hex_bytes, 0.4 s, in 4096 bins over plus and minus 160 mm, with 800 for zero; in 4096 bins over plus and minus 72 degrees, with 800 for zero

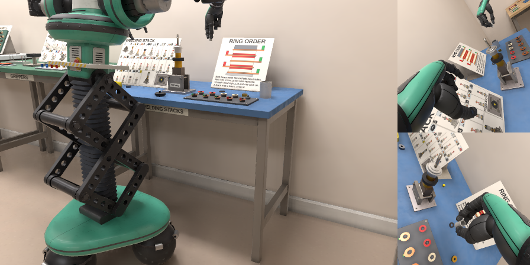R 54 18 1553, 0 100 0, -17 0 99, 7, tips 15 33 124, 24 55 126, 6 56 125, -10 41 61, -22 40 56. L -323 10 1818, 42 91 -6, -90 42 12, 47, tips 15 -4 125, 15 -90 125, 7 -43 74, -10 -40 66, -22 -39 60. Base. Camera 1049, 0 30 95, 100 1 0

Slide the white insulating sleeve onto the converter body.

BD1BB36778047FD9E9FFF8108077FF8008008008008008008008008007FD8007F3800800800800800800807800800800800800800800800800800800800800800800800800800
